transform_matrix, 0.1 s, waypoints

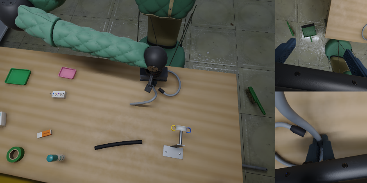R 602 51 820, 0 0 -100, 20 -98 0, 8. L 557 483 1174, 0 0 -100, 0 -100 0, 110. Camera 911 94 1506, -34 -14 -93, -25 97 -5
right matrix: 0.980 0.201 0.002 0.602 0.201 -0.980 0.002 0.051 0.002 -0.002 -1.000 0.820; gripper: 0.008
left matrix: 1.000 0.001 -0.002 0.557 0.001 -1.000 -0.001 0.483 -0.002 0.001 -1.000 1.174; gripper: 0.110

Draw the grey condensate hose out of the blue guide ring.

right matrix: 0.980 0.200 0.000 0.603 0.200 -0.980 -0.002 0.052 -0.001 0.002 -1.000 0.820; gripper: 0.046
left matrix: 1.000 0.001 -0.001 0.556 0.001 -1.000 -0.001 0.483 -0.001 0.001 -1.000 1.174
